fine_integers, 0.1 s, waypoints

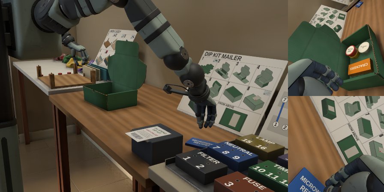R 392 -562 875, 1 0 -100, 97 24 1, 0, tips 13 33 105, 18 44 106, 3 48 105, -11 51 102. L 356 257 981, 8 -10 -99, -57 81 -13, 20, tips 13 -23 104, 17 -55 105, 3 -56 106, -11 -56 102. Base. Camera -296 -1170 1198, 58 78 -25, 80 -60 0
39173,-56205,87496,19277,24699,67,6,1268,3316,10466,1756,4369,10589,334,4794,10542,-1053,5133,10209,35635,25651,98120,-9409,29460,-1917,1987,1266,-2300,10419,1744,-5527,10500,313,-5568,10560,-1076,-5605,10221,0,0,0

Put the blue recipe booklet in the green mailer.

39172,-56186,87515,19456,24594,78,1941,1258,2116,10487,1758,5373,10465,334,5733,10543,-1052,5827,10207,35651,25617,98120,-9229,29539,-1933,2034,1308,-2331,10488,1742,-5533,10498,310,-5562,10563,-1078,-5650,10224,12,-3,2
